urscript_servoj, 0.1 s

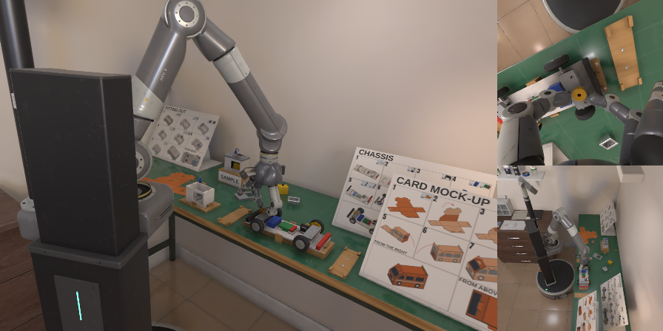R joints 48 18 -10 125 -6 44 -112, 287 -360 66, 0 0 -100, 78 62 0, 28, tips 0 -27 158, 30 125 157, 0 25 160, -30 125 157. Torso joints 691. Base. Camera -641 -450 539, 93 15 -33, 19 -98 7
servoj([0.8427, 0.3194, -0.1817, 2.1776, -0.1059, 0.7606, -1.9554])
rq_move(208)
set_thumb([0.000, -0.027, 0.158])
set_index([0.030, 0.125, 0.157])
set_middle([0.000, 0.025, 0.160])
set_ring([-0.030, 0.125, 0.157])
set_torso([0.691])
set_base([0.000, 0.000, 0.0000])

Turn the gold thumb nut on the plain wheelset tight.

servoj([0.8407, 0.3158, -0.1825, 2.1835, -0.1053, 0.7579, -1.9506])
rq_move(209)
set_thumb([0.000, -0.026, 0.158])
set_index([0.030, 0.125, 0.156])
set_middle([0.000, 0.024, 0.160])
set_base([0.000, 0.000, 0.0001])
